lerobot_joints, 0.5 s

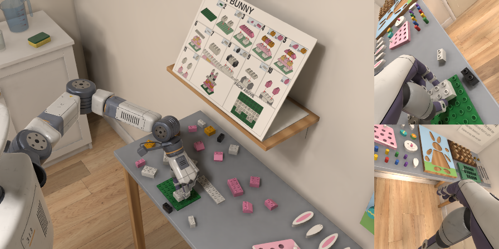R joints 68 62 -42 135 -112 102 -120, 444 -238 1027, 0 0 -100, 100 0 0, 96, tips 15 -12 123, 21 106 124, 4 106 125, -13 107 122, -28 104 102. L joints 50 74 -58 109 97 -54 -33, 484 296 841, 0 0 -100, -52 85 0, 15, tips 15 -26 124, 15 -67 125, 6 -45 63, -10 -42 56, -22 -42 51. Torso joints 623. Base. Camera 449 -612 1944, 4 75 -66, 100 -6 0
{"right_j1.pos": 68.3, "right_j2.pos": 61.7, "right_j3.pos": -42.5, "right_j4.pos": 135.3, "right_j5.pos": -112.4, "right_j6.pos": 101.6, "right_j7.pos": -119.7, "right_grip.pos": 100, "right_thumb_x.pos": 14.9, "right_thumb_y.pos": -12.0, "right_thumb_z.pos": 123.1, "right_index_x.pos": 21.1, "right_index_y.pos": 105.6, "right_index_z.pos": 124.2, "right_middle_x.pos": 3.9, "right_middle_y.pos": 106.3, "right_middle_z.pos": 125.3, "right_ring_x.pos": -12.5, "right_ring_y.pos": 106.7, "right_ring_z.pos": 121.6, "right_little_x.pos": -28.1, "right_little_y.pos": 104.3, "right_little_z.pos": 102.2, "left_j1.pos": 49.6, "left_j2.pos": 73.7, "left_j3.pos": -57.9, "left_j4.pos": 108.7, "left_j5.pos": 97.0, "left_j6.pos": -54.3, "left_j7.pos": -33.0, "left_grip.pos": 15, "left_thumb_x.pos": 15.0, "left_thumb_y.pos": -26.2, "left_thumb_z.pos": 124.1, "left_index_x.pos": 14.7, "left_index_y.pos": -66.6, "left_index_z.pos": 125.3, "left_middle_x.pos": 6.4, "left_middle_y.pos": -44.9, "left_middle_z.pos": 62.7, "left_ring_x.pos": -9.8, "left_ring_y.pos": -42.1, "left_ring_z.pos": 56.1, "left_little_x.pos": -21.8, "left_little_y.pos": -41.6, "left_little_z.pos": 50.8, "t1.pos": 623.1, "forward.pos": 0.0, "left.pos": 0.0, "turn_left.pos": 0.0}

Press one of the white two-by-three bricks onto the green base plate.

{"right_j1.pos": 68.3, "right_j2.pos": 61.6, "right_j3.pos": -42.5, "right_j4.pos": 135.3, "right_j5.pos": -112.5, "right_j6.pos": 101.6, "right_j7.pos": -119.7, "right_grip.pos": 100, "right_thumb_x.pos": 14.9, "right_thumb_y.pos": -12.0, "right_thumb_z.pos": 123.1, "right_index_x.pos": 21.1, "right_index_y.pos": 105.6, "right_index_z.pos": 124.3, "right_middle_x.pos": 3.9, "right_middle_y.pos": 106.3, "right_middle_z.pos": 125.3, "right_ring_x.pos": -12.6, "right_ring_y.pos": 106.7, "right_ring_z.pos": 121.6, "right_little_x.pos": -28.2, "right_little_y.pos": 104.3, "right_little_z.pos": 102.2, "left_j1.pos": 48.8, "left_j2.pos": 73.1, "left_j3.pos": -58.2, "left_j4.pos": 107.5, "left_j5.pos": 97.3, "left_j6.pos": -53.8, "left_j7.pos": -34.4, "left_grip.pos": 0, "left_thumb_x.pos": 17.0, "left_thumb_y.pos": -49.7, "left_thumb_z.pos": 116.2, "left_index_x.pos": 18.2, "left_index_y.pos": -44.9, "left_index_z.pos": 117.6, "left_middle_x.pos": 6.4, "left_middle_y.pos": -45.0, "left_middle_z.pos": 62.7, "left_ring_x.pos": -10.0, "left_ring_y.pos": -42.3, "left_ring_z.pos": 56.1, "left_little_x.pos": -21.4, "left_little_y.pos": -41.6, "left_little_z.pos": 50.7, "t1.pos": 623.0, "forward.pos": 0.0, "left.pos": -0.1, "turn_left.pos": 0.0}
